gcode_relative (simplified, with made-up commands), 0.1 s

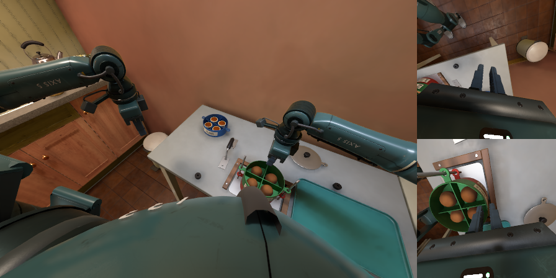R 434 -126 126, 0 1 -100, 97 -25 0, 15. L 365 329 229, 0 0 -100, 71 70 0, 15. Base. Head 16 49. Camera 104 21 563, 64 18 -75, 27 -96 0

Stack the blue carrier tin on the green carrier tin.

T1 G91 G1 X-4.3 Y-9.0 Z15.4
T2 G91 G1 X13.7 Y-11.2 Z-8.6 A0.0 B0.2 C-4.1 S15.1
